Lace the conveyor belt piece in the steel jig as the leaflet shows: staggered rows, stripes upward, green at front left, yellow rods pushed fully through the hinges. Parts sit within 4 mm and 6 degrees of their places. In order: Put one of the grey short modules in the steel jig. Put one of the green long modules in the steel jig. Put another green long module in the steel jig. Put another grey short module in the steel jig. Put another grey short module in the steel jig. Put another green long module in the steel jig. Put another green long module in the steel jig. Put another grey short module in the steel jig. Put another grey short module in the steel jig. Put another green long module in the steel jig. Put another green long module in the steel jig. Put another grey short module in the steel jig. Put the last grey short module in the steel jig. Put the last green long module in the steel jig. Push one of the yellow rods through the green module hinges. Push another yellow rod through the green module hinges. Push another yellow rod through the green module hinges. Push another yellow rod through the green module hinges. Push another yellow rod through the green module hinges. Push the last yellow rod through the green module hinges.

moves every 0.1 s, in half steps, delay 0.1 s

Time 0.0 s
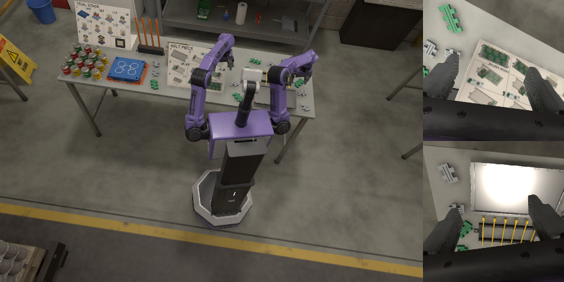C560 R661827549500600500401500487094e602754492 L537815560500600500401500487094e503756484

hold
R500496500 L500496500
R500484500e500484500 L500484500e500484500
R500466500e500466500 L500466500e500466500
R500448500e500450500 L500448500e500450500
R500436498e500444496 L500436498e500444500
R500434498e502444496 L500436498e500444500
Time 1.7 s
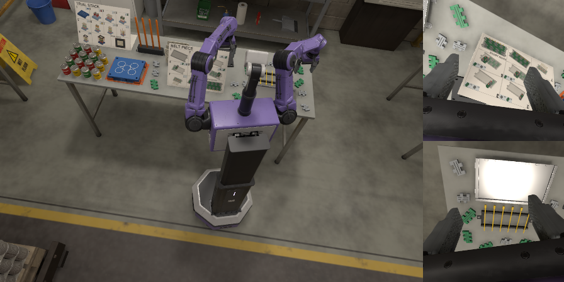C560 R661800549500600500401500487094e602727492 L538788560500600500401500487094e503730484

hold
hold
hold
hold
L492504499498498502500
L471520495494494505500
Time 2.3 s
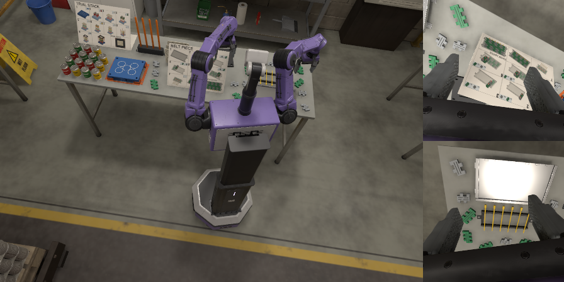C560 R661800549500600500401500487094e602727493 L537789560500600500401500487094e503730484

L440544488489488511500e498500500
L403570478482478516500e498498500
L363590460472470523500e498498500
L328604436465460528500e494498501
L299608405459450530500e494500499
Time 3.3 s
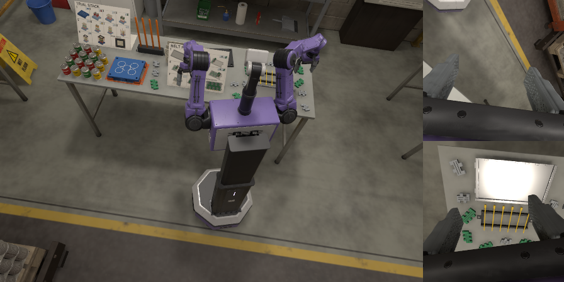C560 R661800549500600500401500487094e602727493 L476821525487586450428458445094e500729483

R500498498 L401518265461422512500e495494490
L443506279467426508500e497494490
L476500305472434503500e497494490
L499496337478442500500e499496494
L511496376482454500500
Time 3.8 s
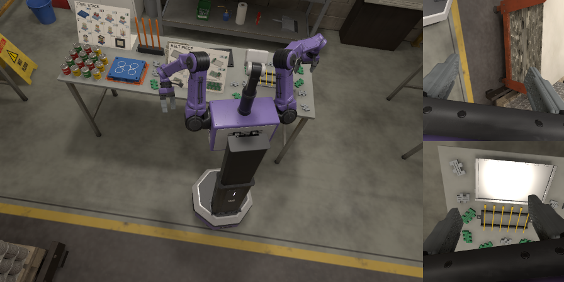C560 R661800548500600500401500487094e602727492 L459825478516571431467438429094e498727481

L515496414488468501500
L513496452492482501500
L506498479
hold
hold
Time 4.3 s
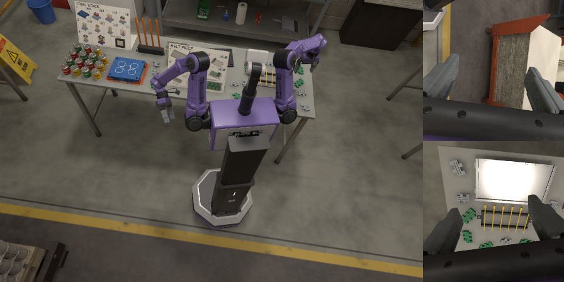C560 R661800548500600500401500487094e601727492 L462824464530566431480433428094e498726480

L500500500
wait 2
L500498498500498500500
L495498494502492502500
L489496489503484506500e498502502
L480496482505476510500e498502504
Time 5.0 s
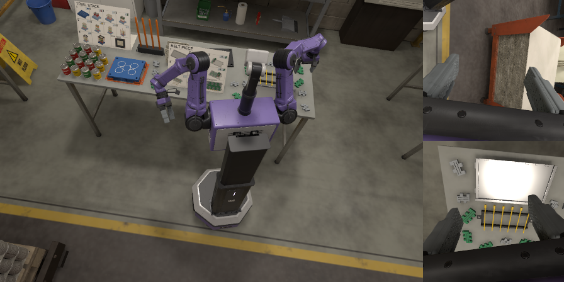C560 R661800549500600500401500487094e601727492 L462824464530566431481433428094e498726480

L473494473507466513500e496502504
L468490465510458517500e492500501
L465488457512448521500e490500501
L461484450515442525500e492500501
L458480442515438529500e492500501
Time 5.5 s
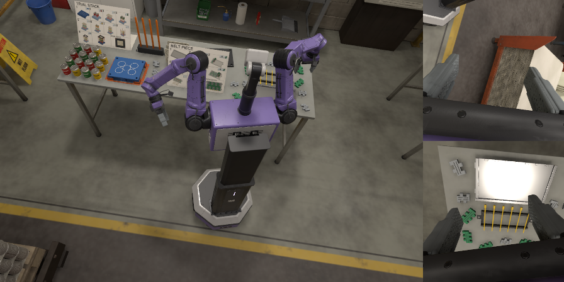C560 R661800549500600500401500487094e601727492 L456822458540573444507437423094e496727480

L457474434515436533500e494500499
L458470428516432537500e494500499
L462466422514432541500e496500500
L465462419515432543500e498500500
L471460417513434543500e500500502
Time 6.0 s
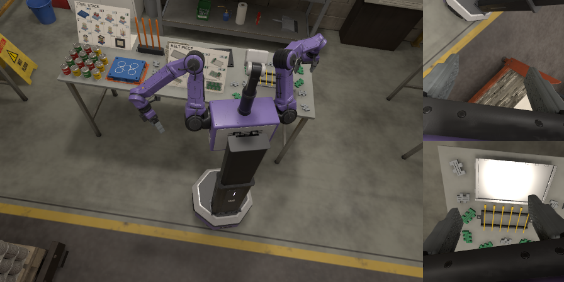C560 R661800549500600500401500487094e602727492 L447817444540588475557454431094e494726479

L475458418511438543500e502502502
L481458419508444541500e502502502
L488458425506448540500e504502504
L495462432504454536500e504500504
L500466442503462530500e505502506
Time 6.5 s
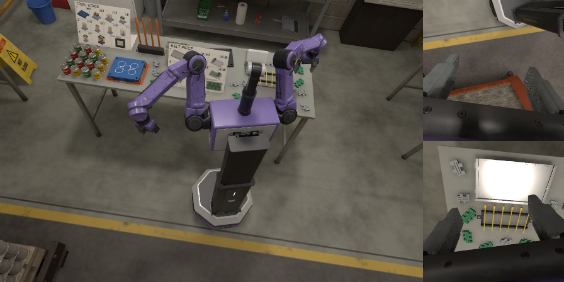C560 R661800548500600500401500487094e601727492 L442808427517598497591483463094e494726479

L501472454501472524500e502502504
L503480468500480516500e502502504
L500488482499488510500e500500504
Le500500502
hold
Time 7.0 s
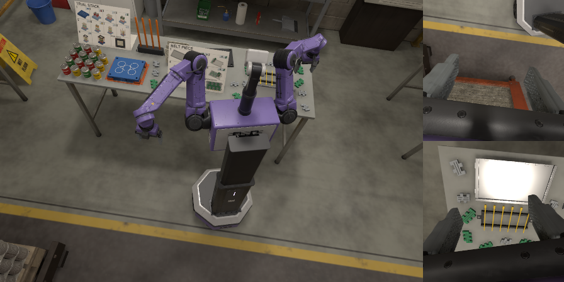C560 R661800548500600500401500487094e601727492 L442803418500600500598500483094e495726479

hold
R502500500
R509500493500504500500
R528498479500514500500
R550496457498528500500e513500505
R573494432496542502500e519502510
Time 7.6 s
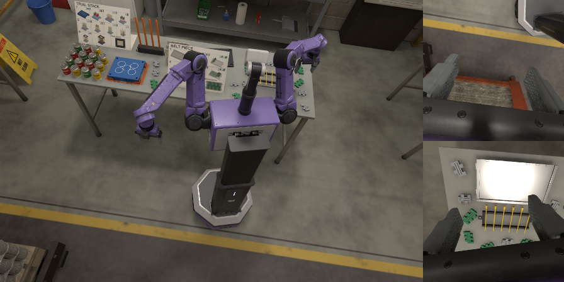C560 R663800548500600500401500489094e602727492 L442803418500600500599500483094e495726479

R591494406496554502500e524502514
R602492381496568502500e532502513
R608488356496578502500e535502512
R603486330494588503500e538502514
R591482311494594501500e540504516
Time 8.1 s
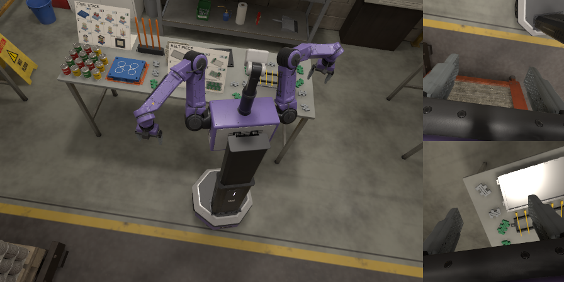C560 R681798528497600498404498530094e608727494 L442803418500600500599500483094e495726479

R571478299494598501500e538504516
R551474294494600499500e538506516
R527470296496600498500e536508514
R505468304496598496500e534508515
R487468320498592496500e532508515
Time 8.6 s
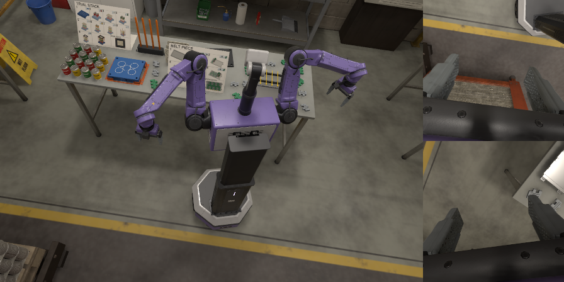C560 R696794487495600498447499585094e616727497 L442803418500600500599500483094e495726479

R473468342497584494500e528508513
R464470367497574494500e524508514 L500500500
R462472391497564494500e517508512
R465478417498550496500e515508510
R472484443498536496500e511506507
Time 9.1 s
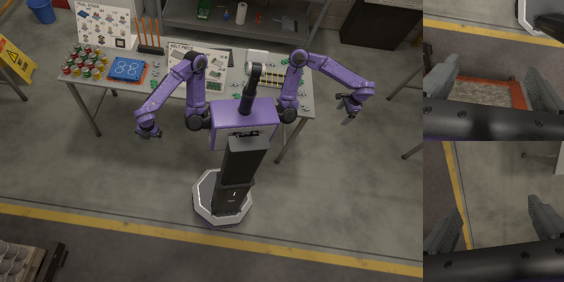C560 R692787454498600500504500600094e622728499 L442803418500600500599500483094e495726479

R482490466498522498500e507504505
Re504502504
hold
hold
R500500500500500500500
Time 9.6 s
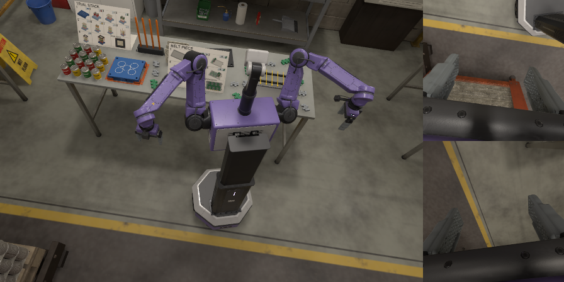C560 R688785446500600500521500598094e623729500 L442803418500600500599500483094e495726479

E511500
E537500
E571500
E603500
E625500
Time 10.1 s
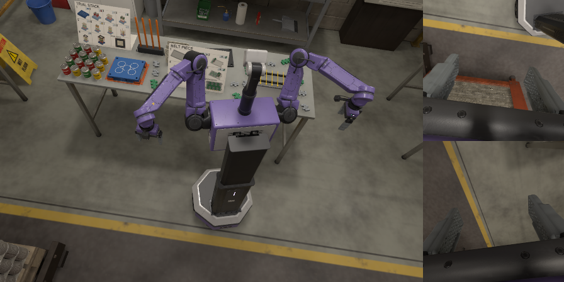C560 R688785446500600500521500598094e623729500 L442803418500600500599500483094e495726479

E632500
E622500
E596501
E559501
hold
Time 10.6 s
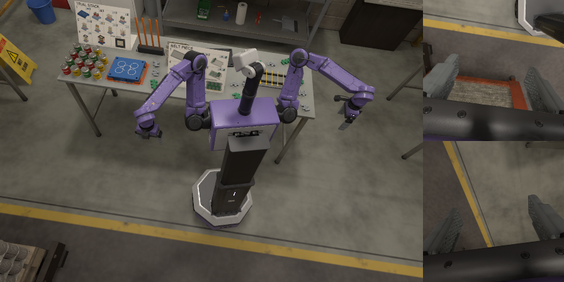C560 R688785446500600500521500598094e623729500 L442803418500600500599500483094e495726479

hold
hold
hold
hold
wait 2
B500500507
